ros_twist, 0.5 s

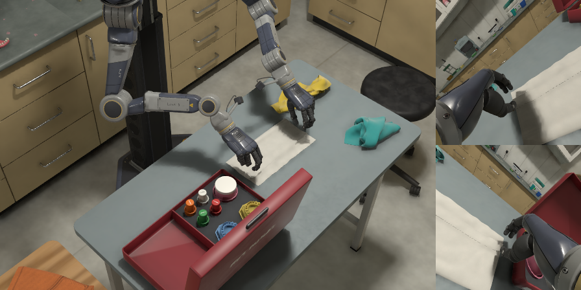R 542 -132 859, 25 1 -97, 97 1 25, 28, tips 15 26 124, 24 68 125, 6 69 125, -10 40 66, -21 39 60. L 556 122 860, 24 -2 -97, -96 10 -24, 27, tips 15 -27 124, 24 -69 125, 6 -69 125, -10 -40 66, -22 -39 59. Base. Camera 1310 -1147 2353, -45 50 -74, 74 67 0

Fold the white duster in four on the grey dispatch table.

right_twist: {linear: {x: 0.001, y: 0.001, z: -0.064}, angular: {x: 0.00, y: -0.01, z: -0.02}}
right_gripper: {position: 0.030}
right_thumb: {thumb_x: 0.000, thumb_y: 0.000, thumb_z: 0.000}
right_index: {index_x: 0.000, index_y: 0.000, index_z: 0.000}
right_middle: {middle_x: 0.000, middle_y: 0.000, middle_z: 0.000}
right_ring: {ring_x: 0.000, ring_y: 0.000, ring_z: -0.002}
right_little: {little_x: 0.000, little_y: 0.000, little_z: 0.000}
left_twist: {linear: {x: 0.001, y: -0.001, z: -0.066}, angular: {x: 0.00, y: -0.01, z: -0.01}}
left_gripper: {position: 0.030}
left_thumb: {thumb_x: 0.000, thumb_y: 0.004, thumb_z: 0.001}
left_index: {index_x: 0.000, index_y: 0.000, index_z: 0.000}
left_middle: {middle_x: 0.000, middle_y: 0.000, middle_z: 0.000}
left_ring: {ring_x: 0.000, ring_y: 0.000, ring_z: 0.000}
left_little: {little_x: 0.000, little_y: 0.000, little_z: 0.000}
cmd_vel: {linear: {x: 0.000, y: 0.000}, angular: {z: 0.000}}
